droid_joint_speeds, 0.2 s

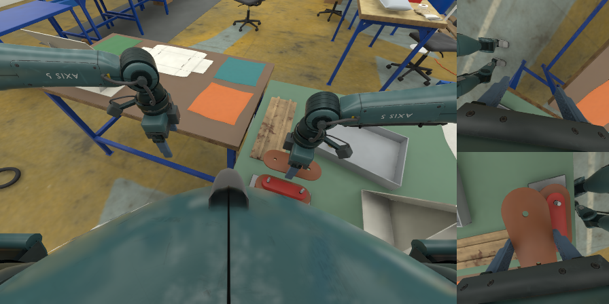R joints 94 49 -115 121 -99 70 3, 370 -190 972, 0 -1 -100, -94 35 -1, 71. L joints 100 44 -109 113 -88 76 -20, 414 166 1034, 0 0 -100, 100 4 0, 86. Torso joints 503. Base. Head 0 55. Camera 101 0 1420, 57 0 -82, 0 -100 0

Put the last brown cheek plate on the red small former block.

[-0.03, 0.04, -0.01, 0.14, -0.08, -0.03, 0.12, 0.45, 0.00, 0.00, 0.00, 0.00, 0.00, 0.00, 0.00, 0.22, 0.000, 0.000, 0.000, 0.00, 0.00, 0.00]
